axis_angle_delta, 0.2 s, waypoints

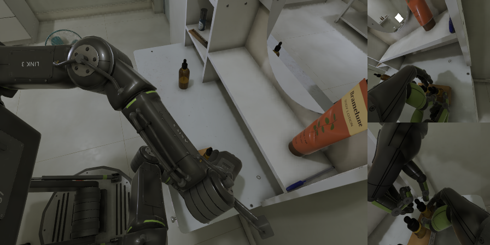R 569 -65 42, 87 14 -48, 15 -99 0, 17, tips 15 25 124, 15 69 126, 7 43 74, -10 40 67, -21 39 59. L 576 -63 90, 0 0 -100, -73 -68 0, 29, tips 15 -25 124, 24 -68 125, 6 -69 125, -10 -40 66, -21 -39 59. Base. Camera 428 -161 594, 13 50 -86, 98 -19 4

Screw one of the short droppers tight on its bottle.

right position: 0.2 0.0 -0.2; rotation: -0.52 0.85 0.01 0.1; gripper: 1.0; thumb: 0.0 0.4 0.0; index: 0.0 -0.6 0.0; middle: 0.0 0.0 0.0; ring: 0.0 0.0 0.0; little: 0.0 0.0 0.0
left position: 0.0 0.0 -1.2; gripper: 2.9; thumb: 0.0 0.0 0.0; index: 0.0 0.0 0.0; middle: 0.0 0.0 0.0; ring: 0.0 0.0 0.0; little: 0.0 0.1 0.0
base: 0.0 0.0 0.0
